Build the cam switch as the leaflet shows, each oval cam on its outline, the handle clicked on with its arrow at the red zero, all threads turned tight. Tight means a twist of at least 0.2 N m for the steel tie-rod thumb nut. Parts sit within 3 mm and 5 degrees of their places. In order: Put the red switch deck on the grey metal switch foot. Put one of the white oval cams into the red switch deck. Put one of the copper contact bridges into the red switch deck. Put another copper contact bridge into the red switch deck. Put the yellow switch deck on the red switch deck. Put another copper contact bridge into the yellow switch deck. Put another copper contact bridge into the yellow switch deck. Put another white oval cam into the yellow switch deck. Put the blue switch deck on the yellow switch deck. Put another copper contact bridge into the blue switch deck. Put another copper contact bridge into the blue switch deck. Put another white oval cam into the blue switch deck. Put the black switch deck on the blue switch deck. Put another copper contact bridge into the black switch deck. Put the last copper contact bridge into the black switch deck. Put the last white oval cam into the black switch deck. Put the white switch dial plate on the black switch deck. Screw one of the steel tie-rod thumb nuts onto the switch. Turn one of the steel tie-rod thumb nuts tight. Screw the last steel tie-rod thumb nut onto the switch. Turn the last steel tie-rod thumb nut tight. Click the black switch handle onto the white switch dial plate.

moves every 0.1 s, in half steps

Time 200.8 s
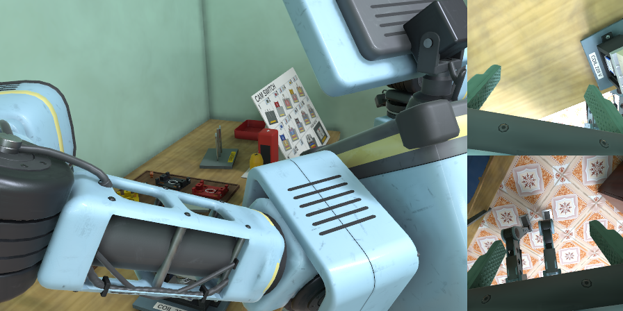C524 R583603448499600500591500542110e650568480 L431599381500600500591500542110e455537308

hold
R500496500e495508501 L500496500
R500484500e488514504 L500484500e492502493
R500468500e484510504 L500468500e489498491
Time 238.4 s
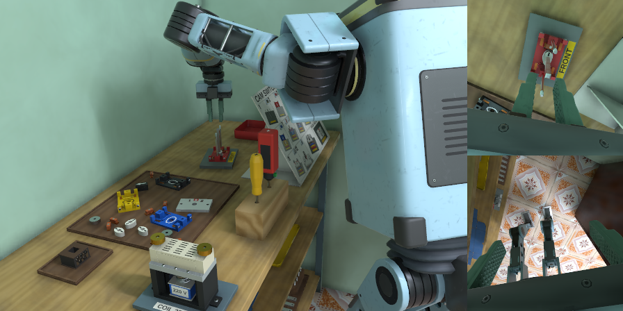C524 R625573539500600501598500518110e692553550 L480610569499600501600501490023e471527498

L448514400500474500500
L442526387500470500500
L440530386499470498503
L439530384497470499500
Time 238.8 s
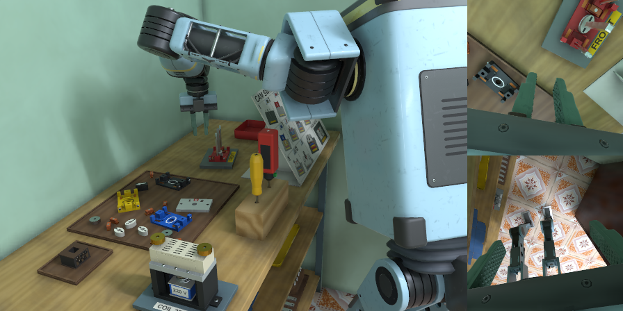C524 R625573539500600501598500518110e692553550 L468615546500600501599500511026e459529476

L439530384498468501500e462550375
L442530384500470500500
L441530383500470500500
L443530386500470500500
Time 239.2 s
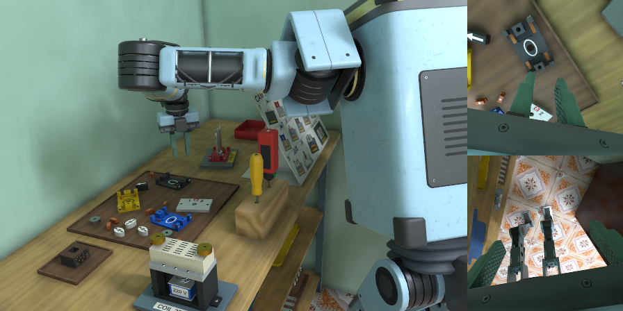C524 R625573539500600501598500518110e692553550 L456621521500600501594500534026e453543447

L444532388497470499500e521618376
L444530388497470499500e538606389
L442530387498470501500e546582401
L446536394498472501500
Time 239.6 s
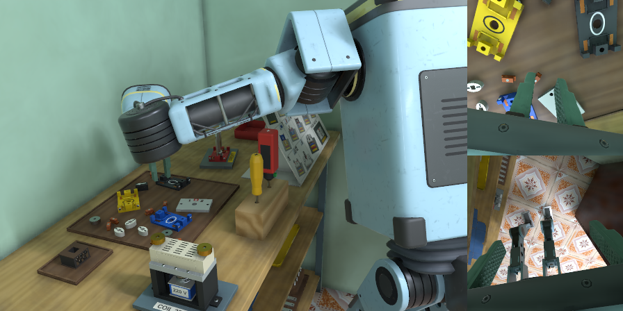C524 R625573539500600501598500518110e692553550 L444628498500600501584499554026e460567422

L454540408498476501500
L469538441498486501500
L485532474498494501500
L494518495
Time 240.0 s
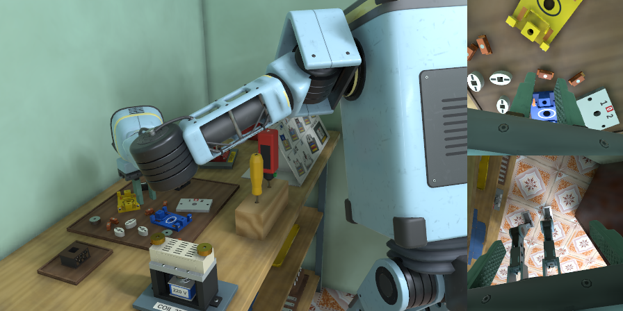C524 R625573539500600501598500518110e692553550 L437636484500600500577500563026e466573413

hold
L500500500500500500500
hold
hold
L499506503
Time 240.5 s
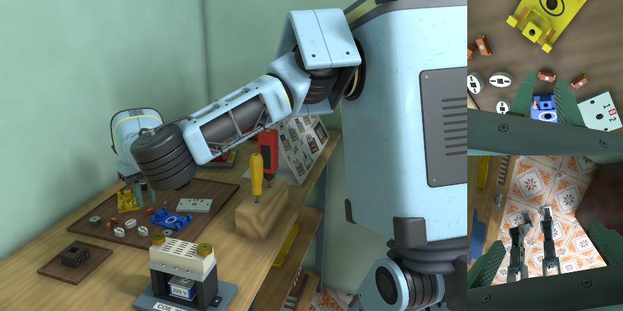C524 R625573539500600501598500518110e692553550 L437637484500600500577500564026e466573414

L501512504
L501518504
L499522503
L499520503
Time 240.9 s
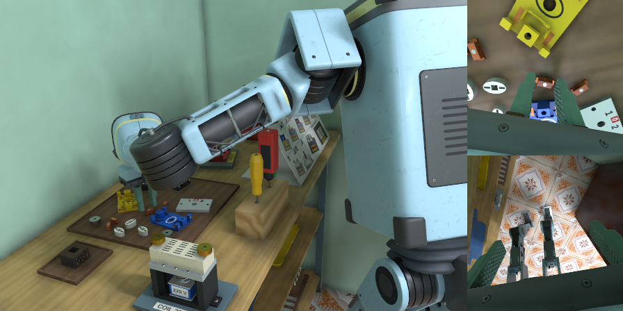C524 R625573539500600501598500518110e692553550 L437641485500600500577500564026e466573415

L500516500
L500510500
hold
hold
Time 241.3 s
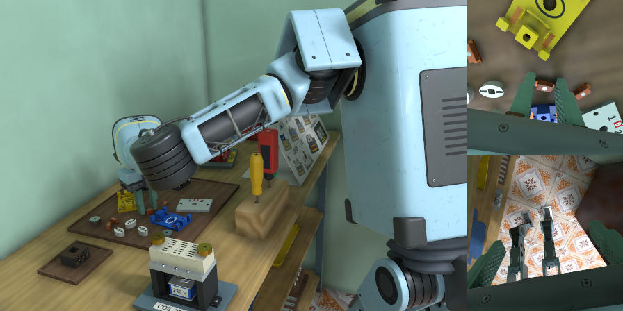C524 R625573539500600501598500518110e692553550 L437643485500600500577500564026e466574415

L500498500500500500490
hold
hold
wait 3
L500486500
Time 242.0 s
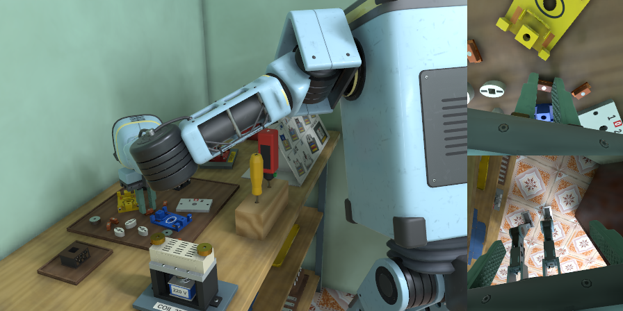C524 R625573539500600501598500518110e692553550 L437642485500600500577500564019e466574415

L501470502
L505454507500502500500
L510444518500506500500
L525446546500514500500
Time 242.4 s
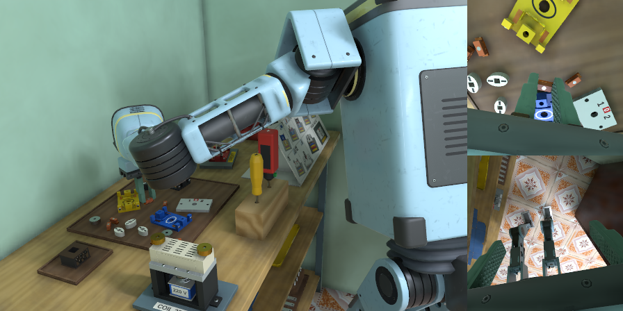C524 R625573539500600501598500518110e692553550 L438633487500600500578500562019e465572415

L539454575500522500500e463456552
L551462596500528500500
L558468608500530500500
L558470608500530500500
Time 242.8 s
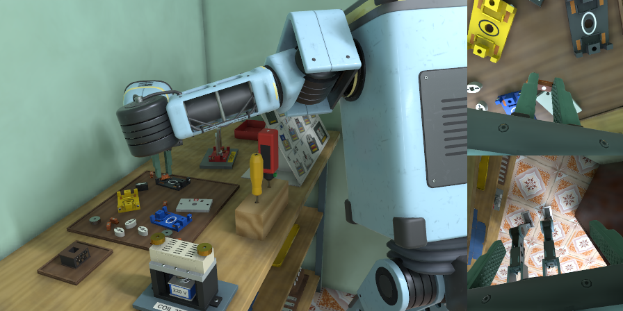C524 R625573539500600501598500518110e692553550 L448625506500600500589500546019e457560430

L558470608500532500500
L558470608500532500500
L559470610500532500500e509394637
L561470613502532499500
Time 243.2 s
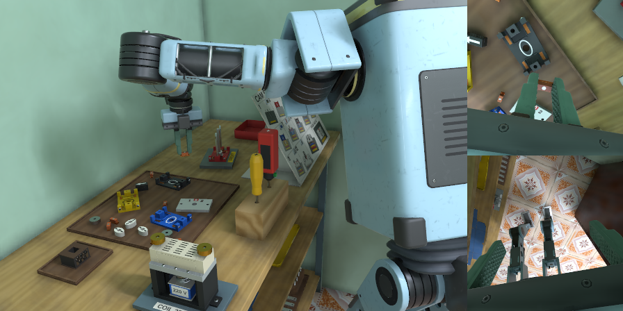C524 R625573539500600501598500518110e692553550 L461618529499600499597501524019e454535458

L564472614501532497500
L563472612502532499500
L562472611502532499500
L555480601502530499500
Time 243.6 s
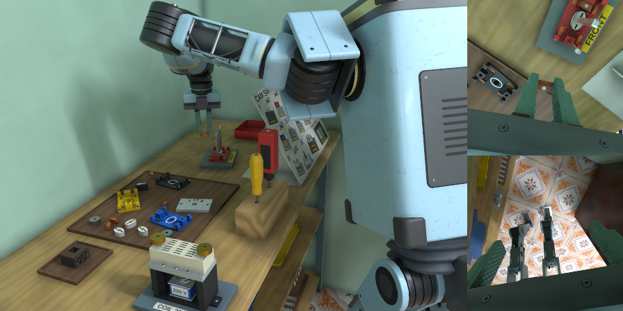C524 R625573539500600501598500518110e692553550 L474612553499600500600501500019e463525484

L546492585500526500500
L531516556500516500500
L514540527503508501500
L503556508
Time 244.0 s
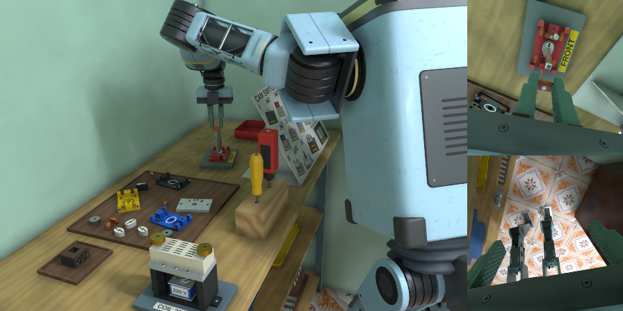C524 R625573539500600501598500518110e692553550 L481615566499600500599501487019e471527498

L498562501
L498566501500500500500
L500564500
L500554500
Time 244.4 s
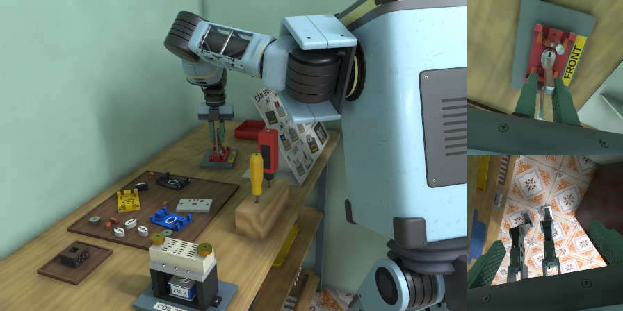C524 R625573539500600501598500518110e692553550 L481629566499600500599501486019e472534502

L500538500
L500522500
hold
hold
